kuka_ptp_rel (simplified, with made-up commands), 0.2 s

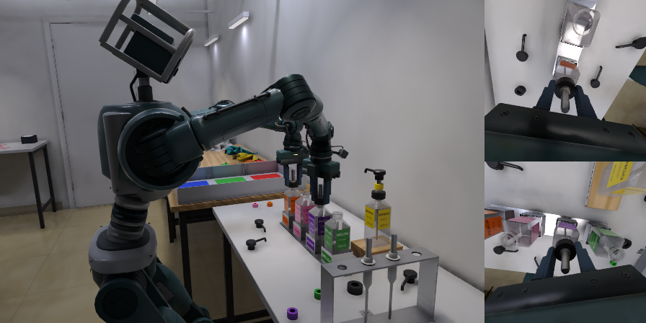R joints 111 10 -127 76 -59 66 31, 522 -54 171, -1 0 -100, 37 -93 0, 37. L joints 96 32 -102 85 -84 82 -37, 522 154 170, 0 0 -100, -100 -2 0, 37. Torso joints 395. Base. Camera 20 -1010 524, 25 94 -21, 96 -27 -4

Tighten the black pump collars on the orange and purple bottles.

R: PTP_REL {A1 0.46, A2 -0.14, A3 -0.70, A4 0.20, A5 0.76, A6 -0.49, A7 24.67}
R: GRIP(0.3)
L: PTP_REL {A1 -0.52, A2 0.11, A3 0.84, A4 0.14, A5 -0.67, A6 0.57, A7 -24.36}
L: GRIP(26.9)
